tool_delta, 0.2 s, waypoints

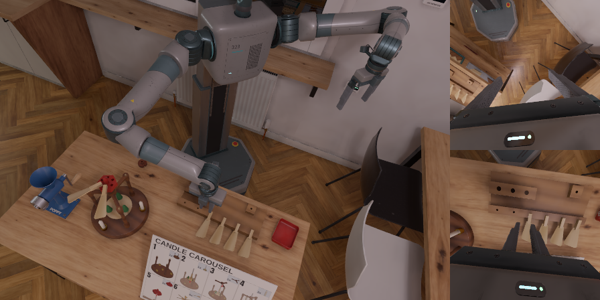R 30 1054 489, 1 100 5, 92 1 -40, 28. L 609 780 861, 0 100 0, 90 0 44, 128. Base. Camera 1185, 8 80 59, 100 -10 0

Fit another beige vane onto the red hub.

R506517540499500498500 L500500500 B500500500
